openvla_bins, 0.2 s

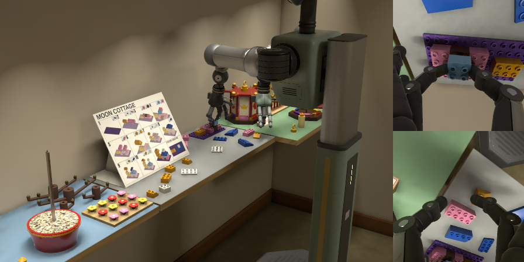R 320 -45 2508, 0 95 31, 3 31 -95, 33, tips 0 -26 145, 23 103 129, 0 25 147, -23 102 129. L 87 -54 2547, -12 89 45, -60 30 -74, 24, tips 0 22 144, 23 -78 145, 0 -20 146, -23 -82 144. Base. Camera 1603, 0 -95 -32

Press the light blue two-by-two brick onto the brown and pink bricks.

128 128 128 128 128 128 66 128 128 128 128 128 128 128 128 128 128 128 128 128 131 130 128 128 128 19 128 128 128 128 128 128 128 128 128 128 128 128 128 128 128
